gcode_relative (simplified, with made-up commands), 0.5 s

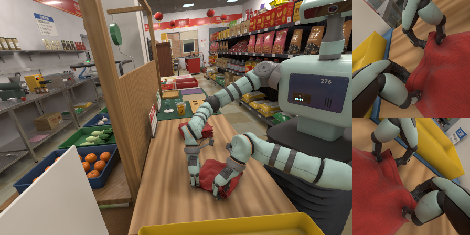R 572 -124 834, -10 -6 -99, 63 77 -11, 12, tips 14 31 101, 17 52 103, 4 59 104. L 523 -29 833, -10 -5 -99, -99 -1 10, 15, tips 14 -29 101, 17 -53 103, 3 -60 104. Base. Camera 842 330 1333, -39 -84 -37, -89 45 -10

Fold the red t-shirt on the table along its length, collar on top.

T1 G91 G1 X0.3 Y0.2 Z-0.6 A0.0 B0.0 C0.0 S16.3
T1 M100 (thumb) -1.8 -11.7 5.2
T1 M100 (index) 0.0 5.4 2.6
T1 M100 (middle) 0.0 -0.6 2.0
T2 G91 G1 X0.0 Y0.0 Z0.0 A0.0 B0.0 C0.0 S17.9
T2 M100 (thumb) -1.6 11.2 4.9
T2 M100 (index) 0.5 -4.3 2.7
T2 M100 (middle) 0.0 1.1 1.2
